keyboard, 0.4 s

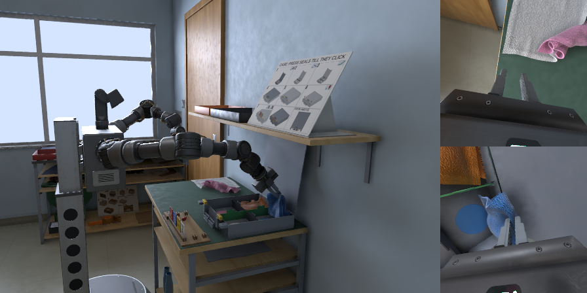R 263 461 1399, 63 74 24, 69 -67 27, 8. L -214 462 2023, 24 97 5, 34 -4 -94, 30. Base. Camera 1381, 0 17 99, 100 -1 0

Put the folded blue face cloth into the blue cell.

R> a7 f11 s3
